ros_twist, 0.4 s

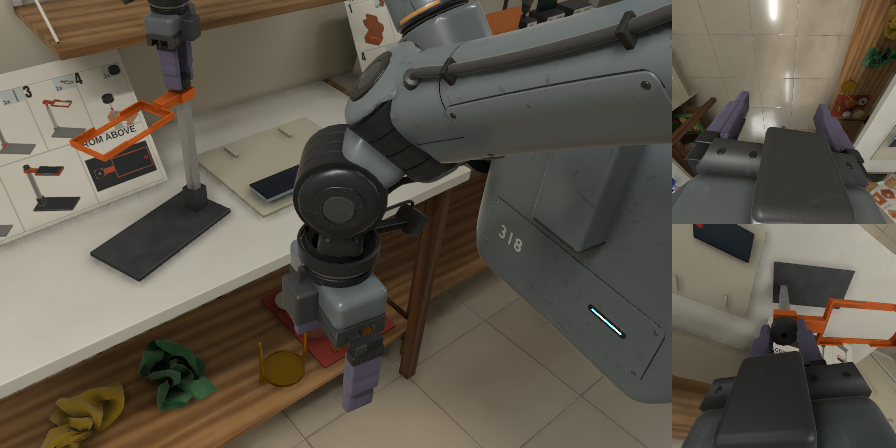R 267 -743 302, -1 -1 -100, 69 73 -1, 36. L 315 -58 304, 0 0 -100, 0 -100 0, 94. Base. Camera 511 275 771, -39 -68 -62, -88 47 5

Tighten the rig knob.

right_twist: {linear: {x: 0.001, y: 0.001, z: 0.000}, angular: {x: -0.04, y: -0.03, z: -2.21}}
right_gripper: {position: 0.001}
left_twist: {linear: {x: 0.000, y: 0.000, z: 0.000}, angular: {x: 0.00, y: 0.00, z: 0.00}}
left_gripper: {position: 0.094}
cmd_vel: {linear: {x: 0.000, y: 0.000}, angular: {z: 0.000}}
